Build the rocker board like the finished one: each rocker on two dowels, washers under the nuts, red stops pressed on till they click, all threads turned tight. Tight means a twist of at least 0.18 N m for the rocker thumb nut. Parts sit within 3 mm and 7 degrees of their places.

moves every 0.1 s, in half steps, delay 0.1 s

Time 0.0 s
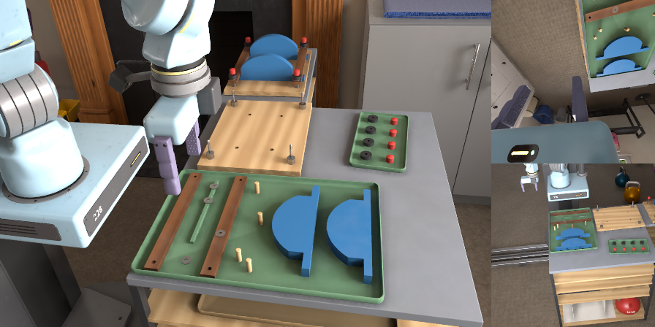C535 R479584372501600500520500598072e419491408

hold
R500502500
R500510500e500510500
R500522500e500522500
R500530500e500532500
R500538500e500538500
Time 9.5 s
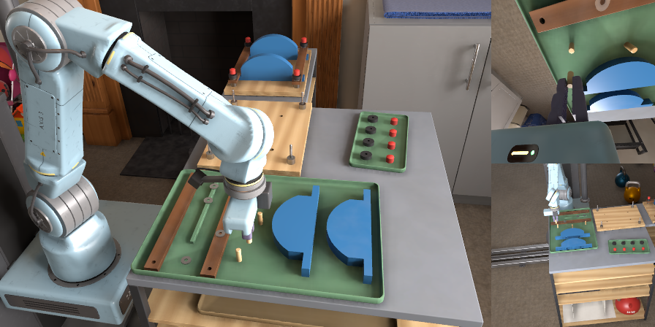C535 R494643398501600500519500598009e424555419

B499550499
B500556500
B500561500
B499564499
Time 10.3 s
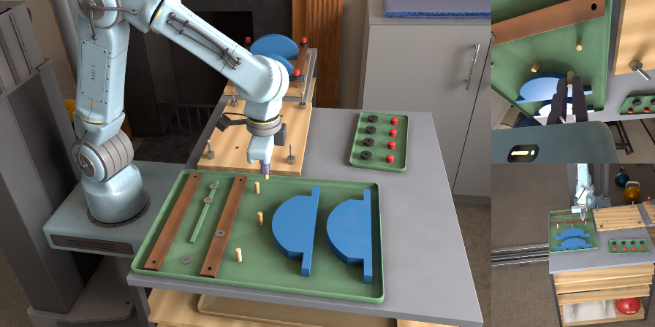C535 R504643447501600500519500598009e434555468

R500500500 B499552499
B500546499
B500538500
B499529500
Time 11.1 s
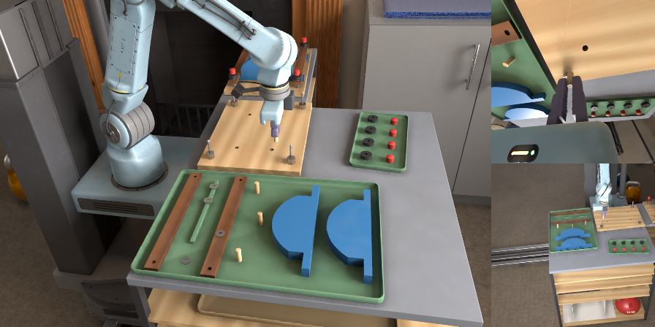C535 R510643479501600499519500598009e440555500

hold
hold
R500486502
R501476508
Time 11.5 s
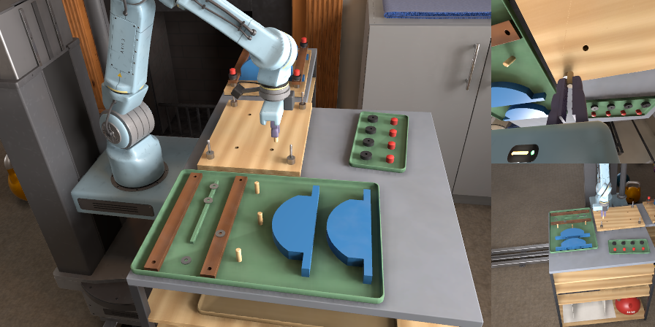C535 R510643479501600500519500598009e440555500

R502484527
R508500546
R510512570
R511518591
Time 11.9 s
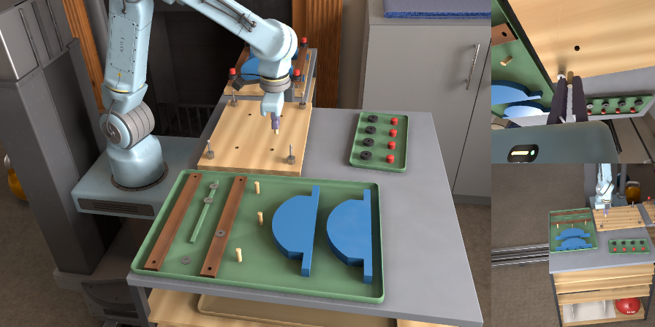C535 R510640485501600500519500598009e439555503

R512520599
R512520601
R514520599
R514520599
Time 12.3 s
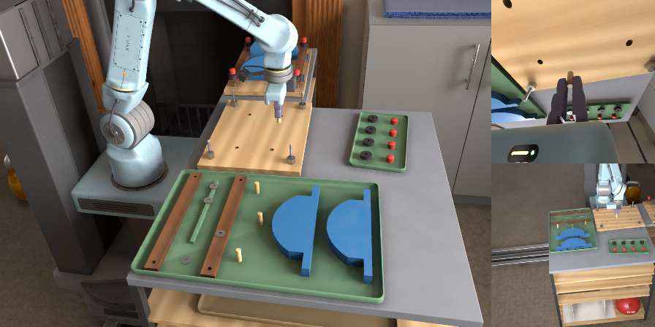C535 R513644505501600499519500598009e441555507

R512520589
R509518576502498502500
R506520553
R504522527500500500500
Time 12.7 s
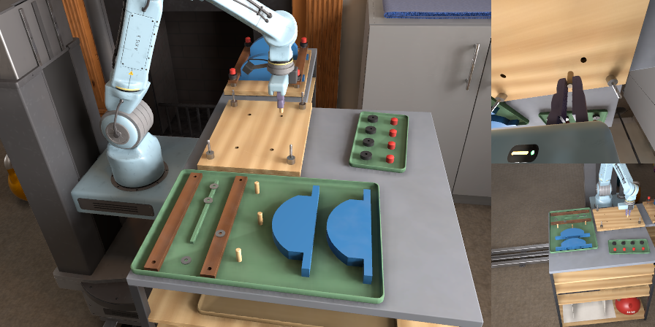C535 R515649525500600500518500598009e447556512

R501514510
hold
R500500498
hold
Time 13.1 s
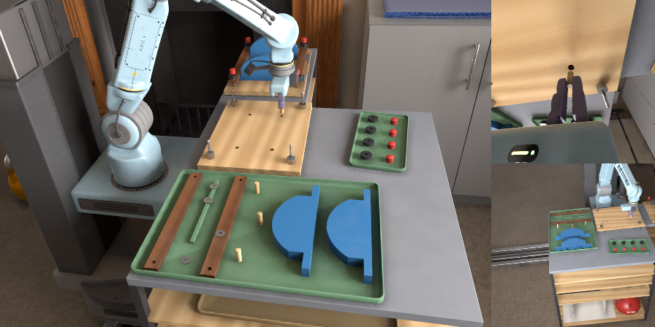C535 R516652529500600500519500598009e449557513

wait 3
R498500502
R495502503500500498500
R493504503
R496506501
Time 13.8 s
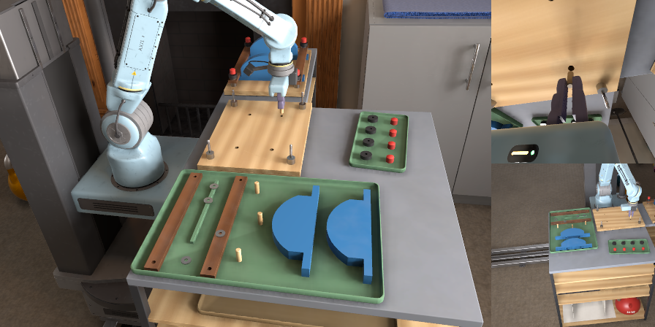C535 R515652529501600500518500598009e449557513

R498508502
R498510502
R500510500
R504510499
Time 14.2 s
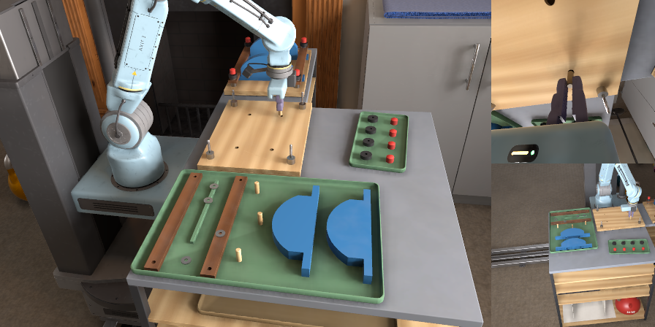C535 R515654529501600500518500598009e449557513

R502508500
R500506500
R500506500
hold
hold
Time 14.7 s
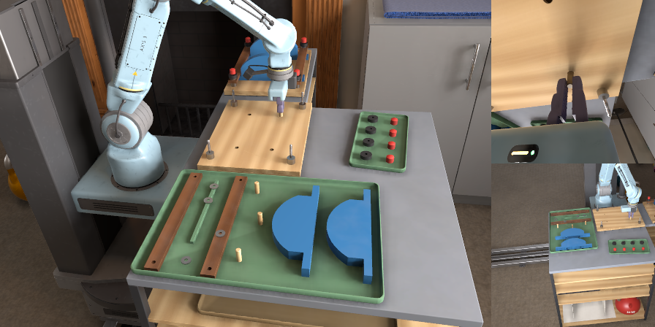C535 R515655529501600500519500598009e450558513

R500510500
R500514500
hold
R500512500500500500510
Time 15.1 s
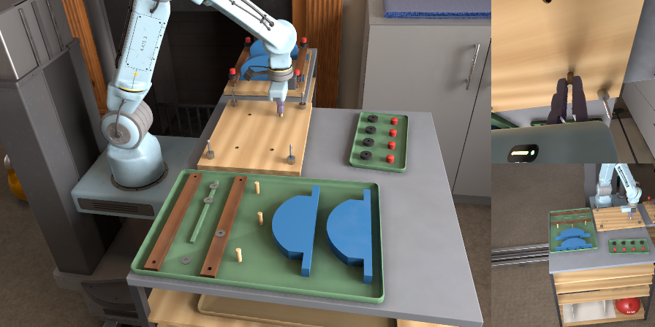C535 R515656529501600500519500598009e450558513

R500510500500500500507
hold
hold
R498498500
R498486500
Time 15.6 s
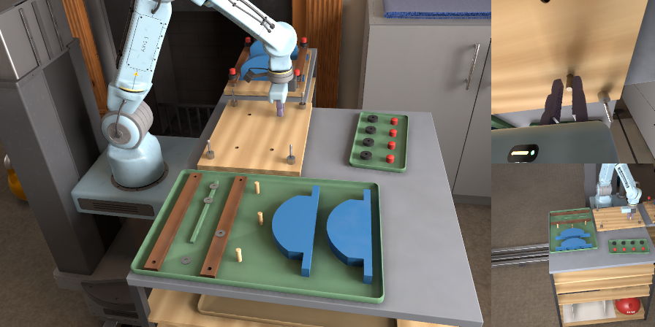C535 R515657529501600500519500598016e451558513

R500476500
R500474500
R500482498
R499490490
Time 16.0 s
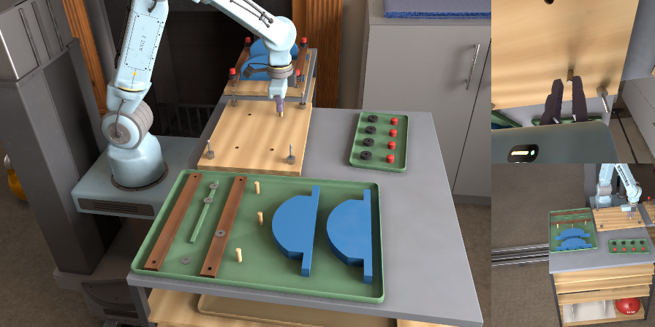C535 R515653529501600500519500598016e448557513

R496498483
R496510487
R499522496
R502526500
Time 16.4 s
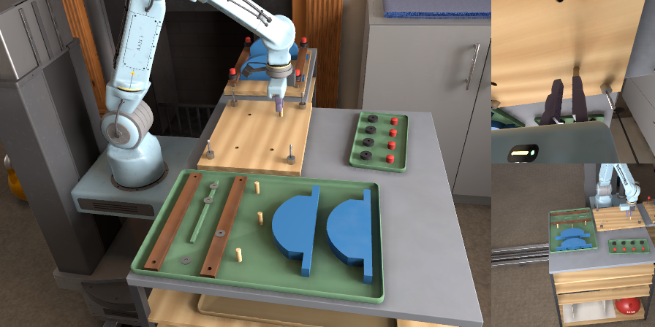C535 R514652527501600500519500598016e448557512

R500528500500500502500
R500532500
R498532500
R498528500
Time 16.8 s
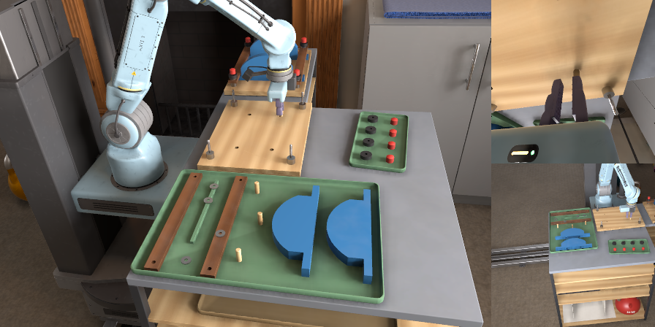C535 R515655527501600500519500598016e449557512

hold
hold
R498508500
R497490495
R495482481
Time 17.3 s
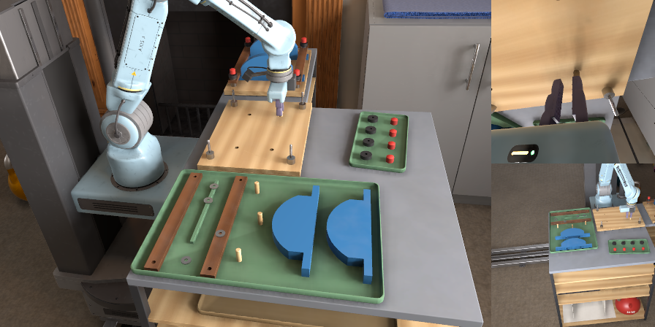C535 R515655527501600500519500598016e449557512

R491480462
R486488431
R479494408
R477498396
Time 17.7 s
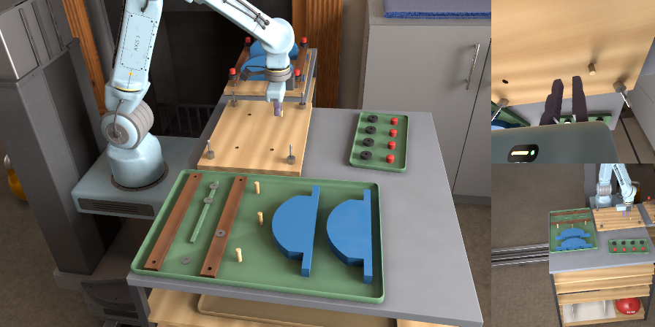C535 R513652518500600500519500598016e445556510

R475496391
R475496389
R475496391
R475496389
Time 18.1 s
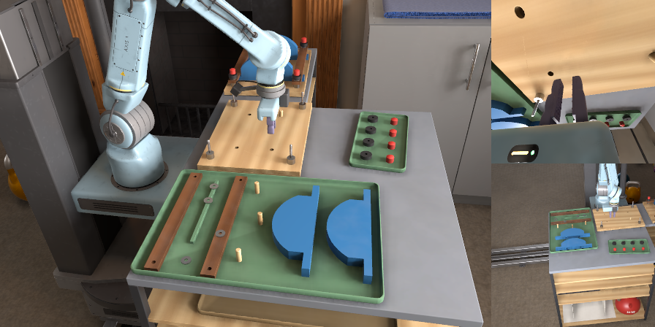C535 R507651495500600500519500598016e440555505

R475496391
R475498391
R475498393
R478498398
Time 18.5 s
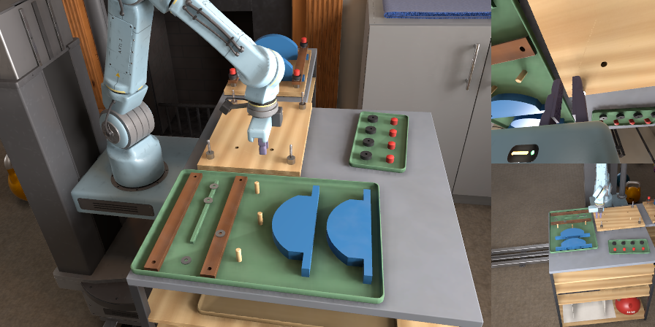C535 R502650471500600500518500598016e439555498

R480498412
R486508439
R492516469e503508476
R497514490
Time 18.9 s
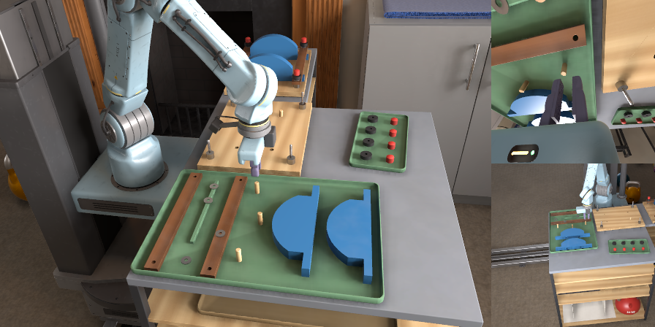C535 R498650452500600500519500598016e440557491

hold
R502500502
hold
hold
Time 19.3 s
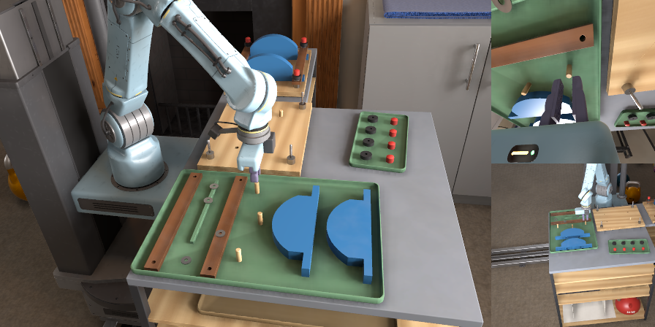C535 R497652450500600499519501598016e440558489

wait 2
R502502500
R502506500
R502514498
R500518498
R498522498
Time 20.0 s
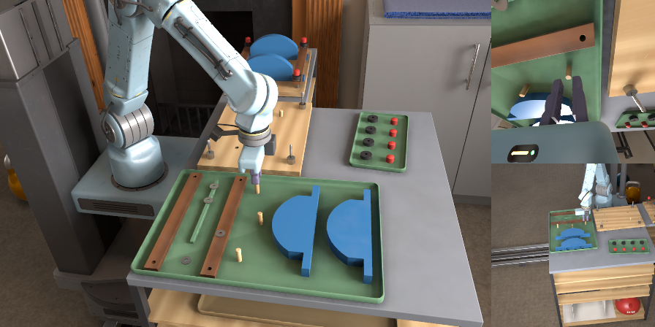C535 R498654450500600499519501598016e441558488

R498524498
R500516498
R500506498
hold
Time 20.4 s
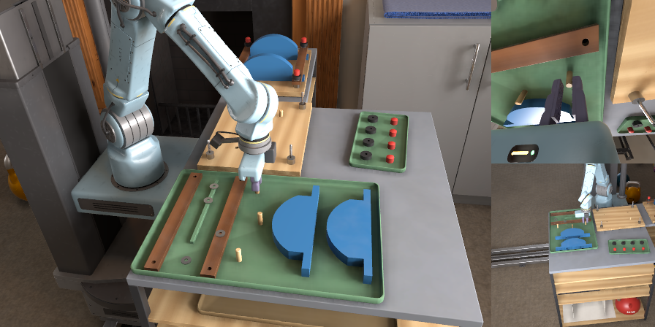C535 R498658450500600499519500598016e442559487

R500500500500502500484
R500500500
hold
hold
hold
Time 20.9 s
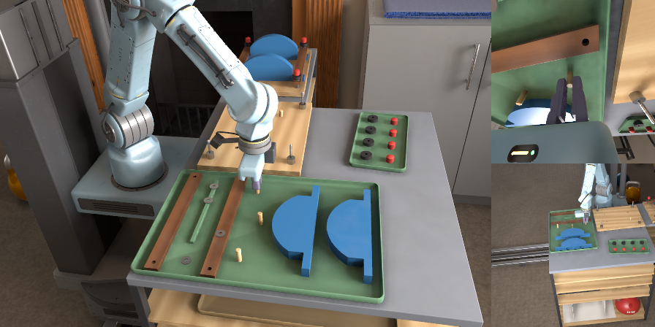C535 R498658450500600499519500598009e443559487

hold
hold
hold
R500482502
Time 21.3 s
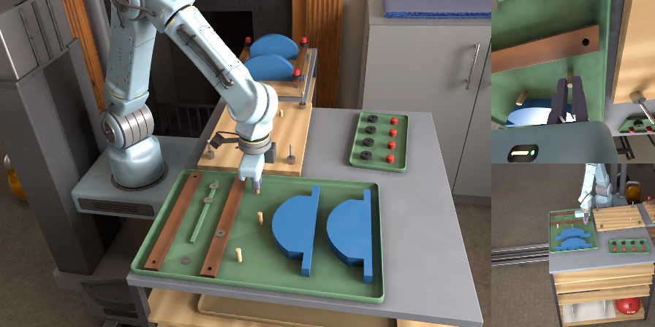C535 R498658450500600499519501598008e442559487

R499466506
R499466522
R500480544
R498488570
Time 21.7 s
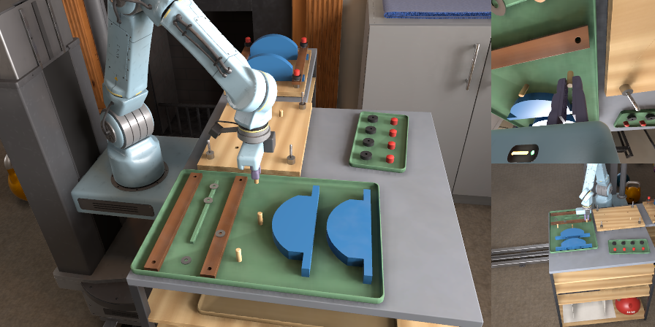C535 R497652453500600499519501598008e440558490

R497494591
R496498598
R495498602
R495496602
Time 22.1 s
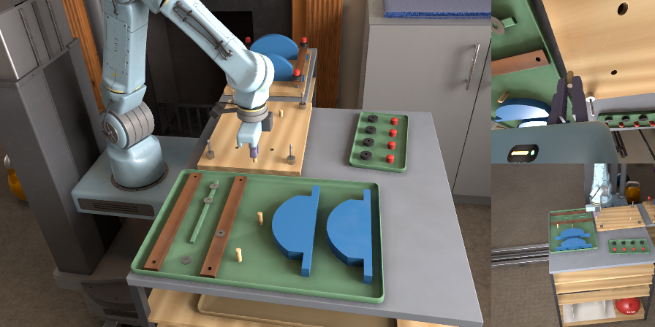C535 R497651473500600499519501598008e435554499

R497496605
R497498603
R497498603
R496496600
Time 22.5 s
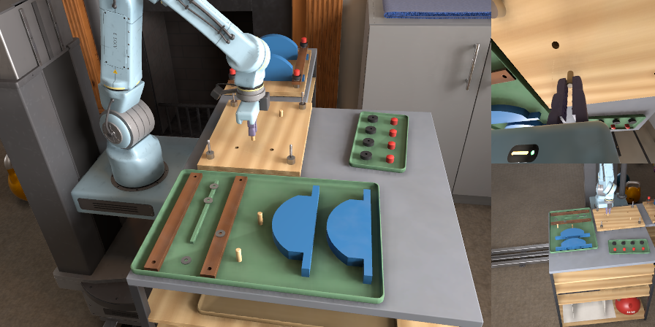C535 R496650496500600499520501598008e431552507

R496496600500498500500
R495498602
R497498603
R497498591502500500500
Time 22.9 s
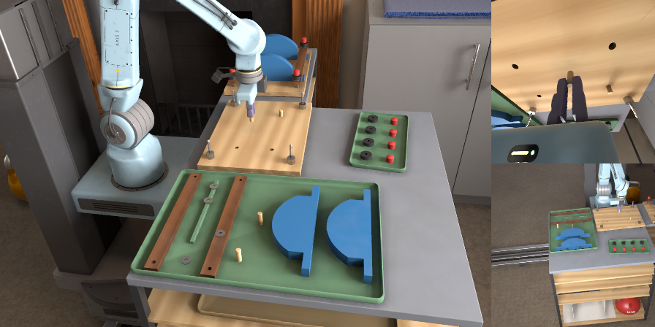C535 R495650518501600499519501598008e428551513

R497500574
R499508550
R500514526
R501512510
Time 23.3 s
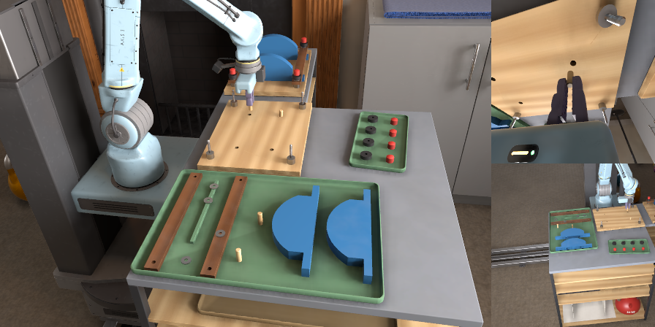C535 R494651532500600500519500598008e430552516

hold
hold
hold
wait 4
R496502499
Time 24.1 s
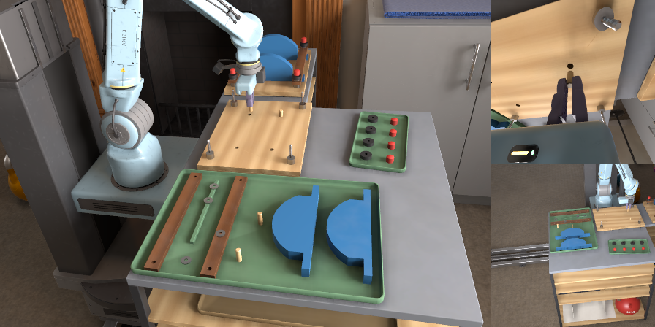C535 R494652533500600500519500598008e431552516

R494502501
R493504503
R494508501
R496510501500500498500
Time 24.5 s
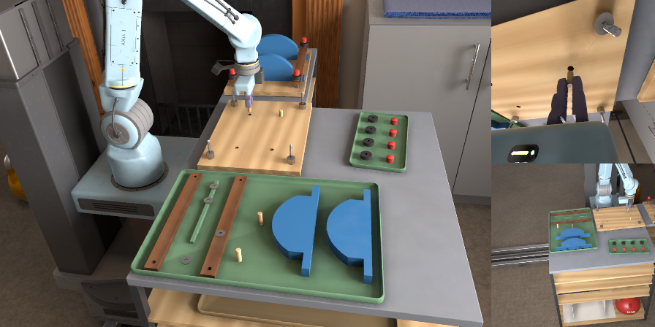C535 R493652533501600500519500598008e431552516

R498510500
R502510500
R504510499
R502508500
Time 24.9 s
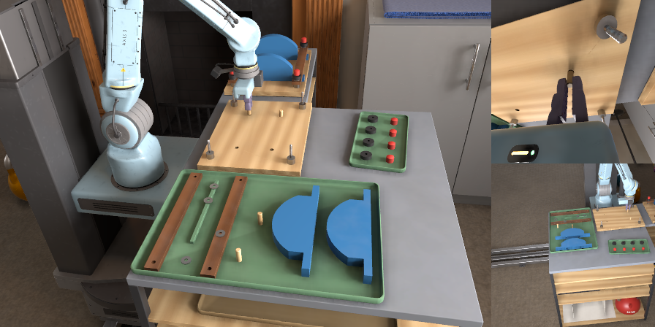C535 R493655534501600500519500598008e432552516

R500508500
hold
hold
R500510500
R500514500
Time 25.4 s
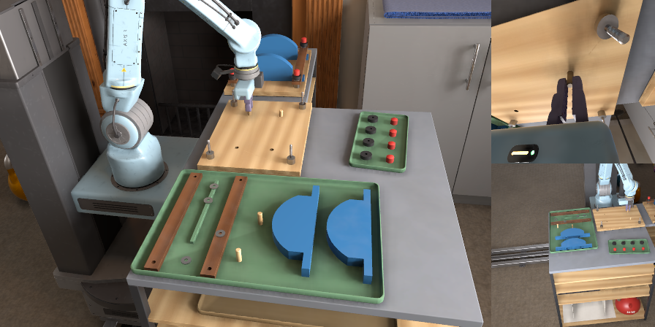C535 R493655534501600500519500598008e433552516

hold
R500512500500500500510
R500512500500500502507
hold
